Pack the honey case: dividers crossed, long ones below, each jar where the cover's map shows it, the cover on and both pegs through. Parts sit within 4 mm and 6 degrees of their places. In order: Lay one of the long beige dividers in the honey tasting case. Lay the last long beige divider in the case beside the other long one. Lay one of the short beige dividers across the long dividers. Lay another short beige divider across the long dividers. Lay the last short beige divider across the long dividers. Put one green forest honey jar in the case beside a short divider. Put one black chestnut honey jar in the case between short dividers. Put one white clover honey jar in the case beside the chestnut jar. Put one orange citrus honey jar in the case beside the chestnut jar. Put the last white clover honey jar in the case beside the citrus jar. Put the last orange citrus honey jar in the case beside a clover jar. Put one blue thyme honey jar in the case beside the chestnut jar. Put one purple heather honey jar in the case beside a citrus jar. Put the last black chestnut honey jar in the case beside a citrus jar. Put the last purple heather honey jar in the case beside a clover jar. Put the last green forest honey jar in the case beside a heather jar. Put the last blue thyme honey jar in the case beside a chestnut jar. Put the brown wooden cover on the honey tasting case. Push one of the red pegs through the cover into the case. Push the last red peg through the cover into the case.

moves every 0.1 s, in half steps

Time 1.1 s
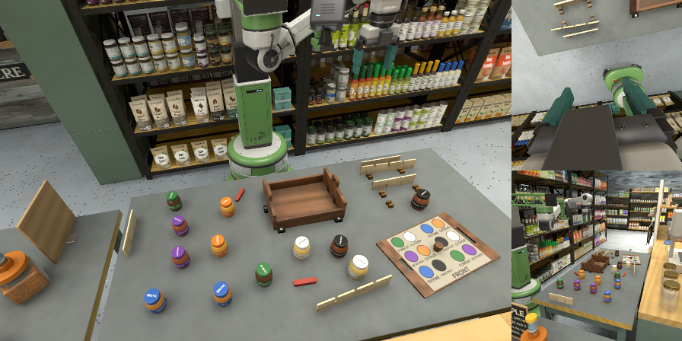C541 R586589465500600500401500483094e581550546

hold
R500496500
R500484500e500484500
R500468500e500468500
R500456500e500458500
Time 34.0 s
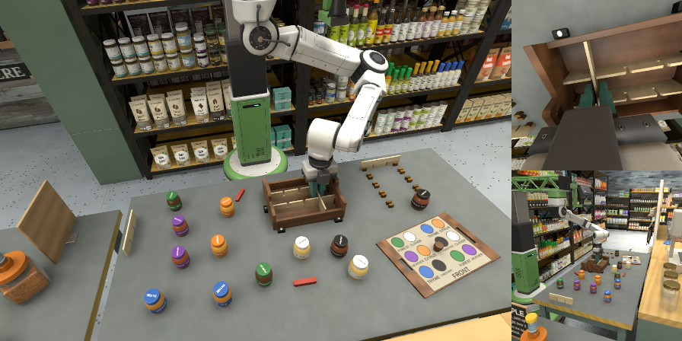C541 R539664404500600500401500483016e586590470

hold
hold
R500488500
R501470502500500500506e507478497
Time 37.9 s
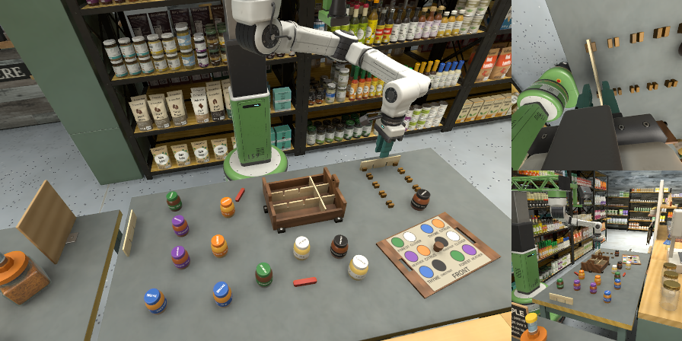C541 R602656442500600501516501401022e575585519

R500526500
R500536500
R500540500497500499478
R500534500
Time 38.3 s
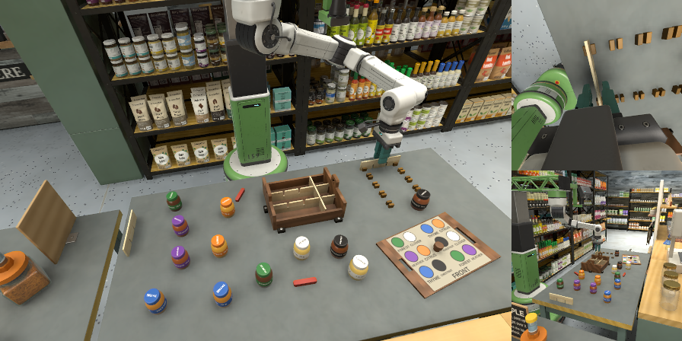C541 R602664442500600500516500401022e574589518

R500522500500500500500
R500510500
hold
R500500500
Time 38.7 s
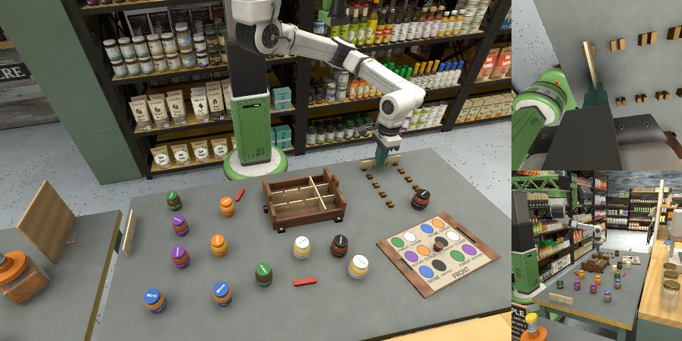C541 R602666442500600500516500401003e573591518

hold
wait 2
R500488500
R500472500e506480504
R497452499e509468507
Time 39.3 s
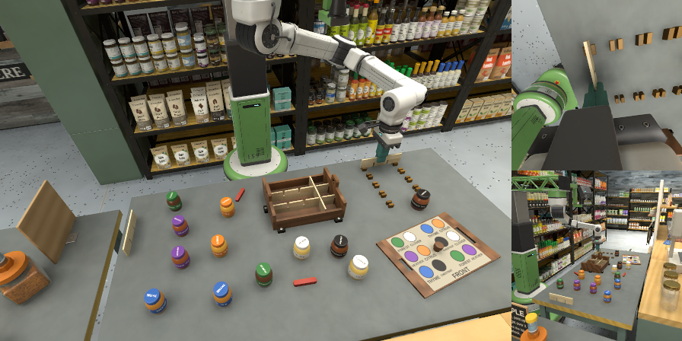C541 R602662442500600500516500401003e574589518

R489440494500504500500
R467434483500512500500
R447438472500524500500
R437450467500534500500
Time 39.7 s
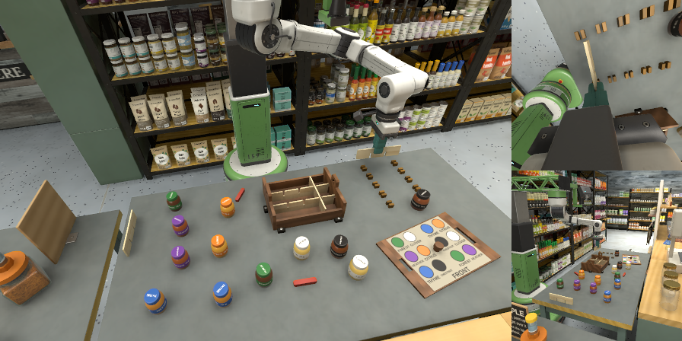C541 R594649438501600500504500400003e576583518

R437462467501538502500
R439470467501538502500e519480477
R439474467500540500500e519480473
R437474467500540500500e519484473
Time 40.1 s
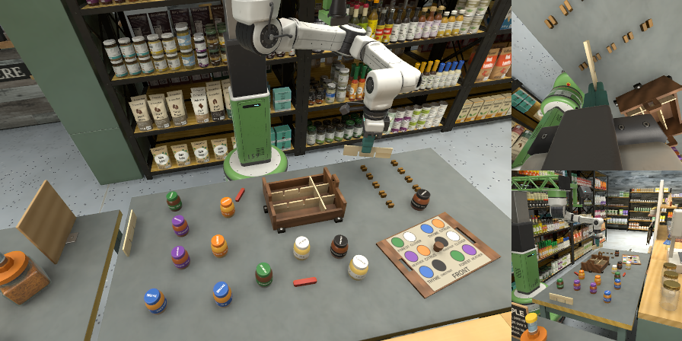C541 R582643432500600500479500402003e580579514

R437474467500540500500e519488468
R436476466501540502500e522488463
R436476466501540502500
R439476467500540500500
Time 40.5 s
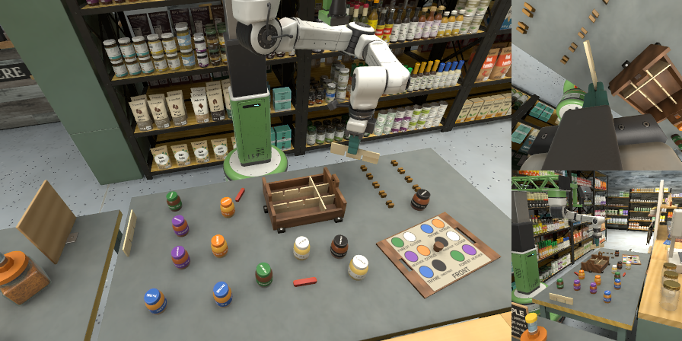C541 R567637424500600500448500414003e584576506

R439476467500540500500
R437476467500538500500
R437478467500538500500
R439482467498540501500e515490437
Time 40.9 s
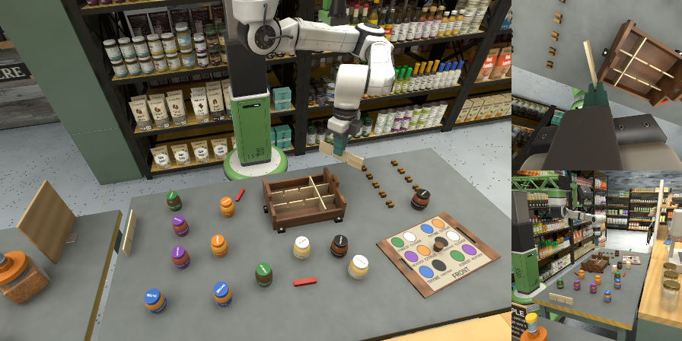C541 R556633418501600500429501430003e588574494

R439486467499540503500e513490432
R437490467501540502500e513490426
R437496467500540500500e507500422
R437504467500540500500e502508421
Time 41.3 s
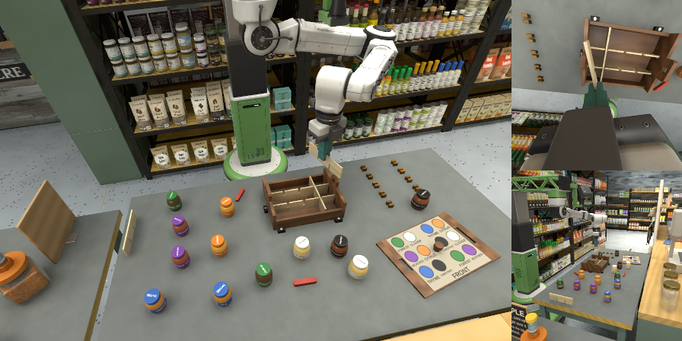C541 R542631411500600500411500454003e590573478

R439514467500538500500e500508422
R440532469500536500500
R442550470500532500500
R456566477498522501500
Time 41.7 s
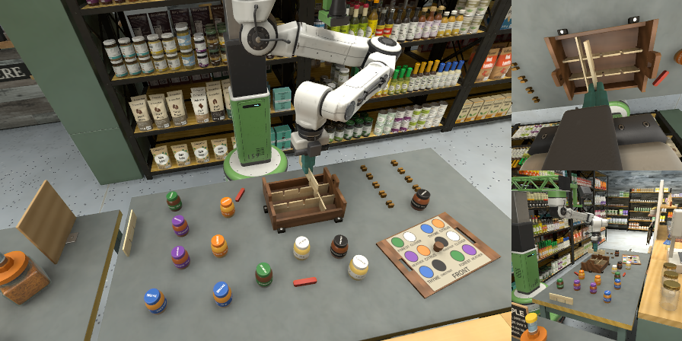C541 R528639404500600500402500481003e589577461

R472572485498510501500
R486558493
R494538496500500500500
R498520501
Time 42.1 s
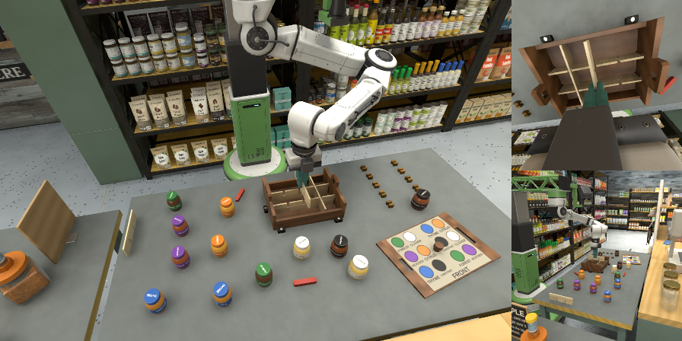C541 R526650402500600500401500483003e586585458

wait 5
R500500500
hold
hold
R500508500
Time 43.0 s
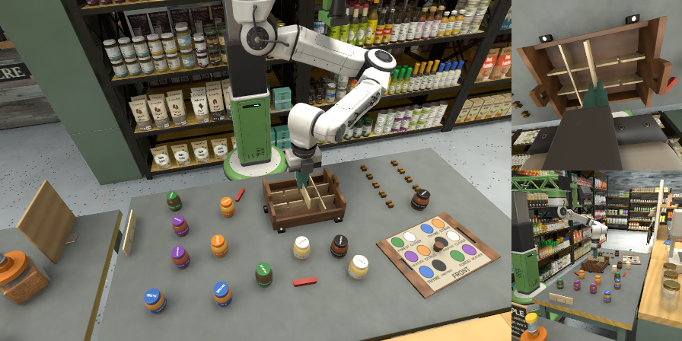C541 R526651402500600500401500483003e586585458

R500518500
R500522500
R500522500
R500522500
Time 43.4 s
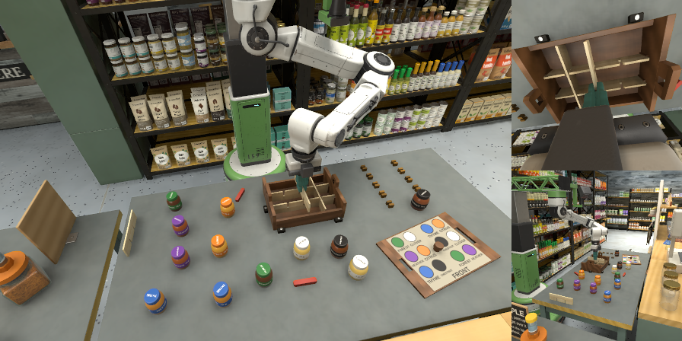C541 R526655402500600500401500483003e585588459

R500524500
R500526500
R500528500e494508496
R500526500
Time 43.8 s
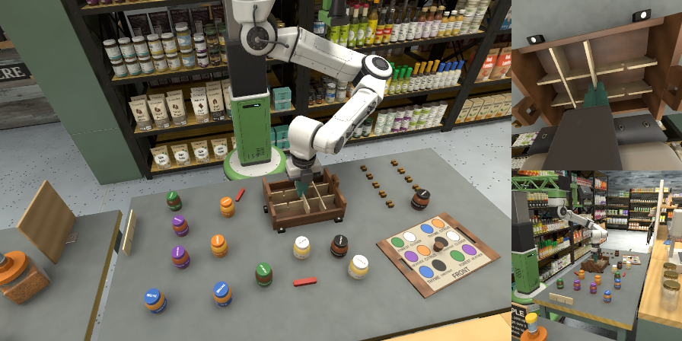C541 R526660402500600500401500483003e585590459

R500520500
R500512500
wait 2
R500500500500500500513
hold
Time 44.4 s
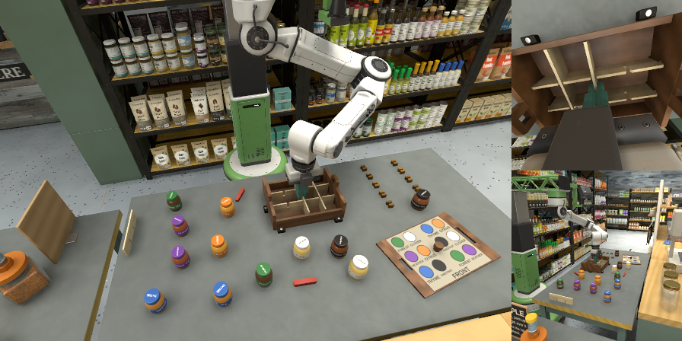C541 R526664402500600500401500483003e584591459

hold
hold
hold
R498500501
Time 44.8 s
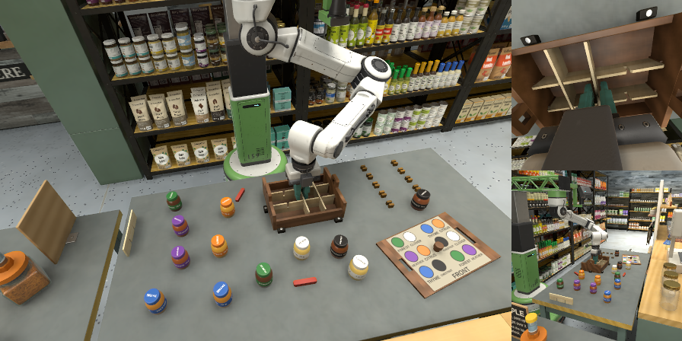C541 R526664402500600500401500483016e584591459

R498492501
R497476499
R488452498500500500506
R472428494
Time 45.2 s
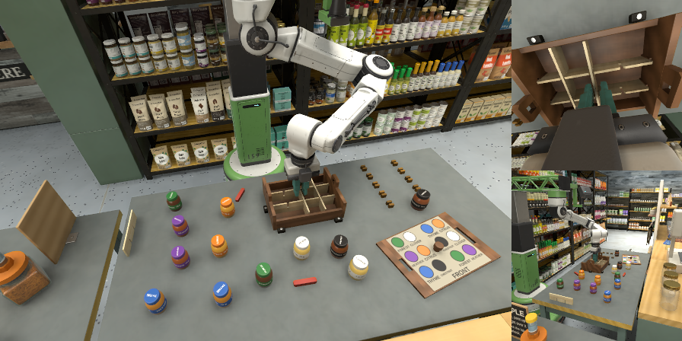C541 R524657402500600500401500483016e585589458

R446422490
R422432484e481488413
R402450482e466498391
R392466479
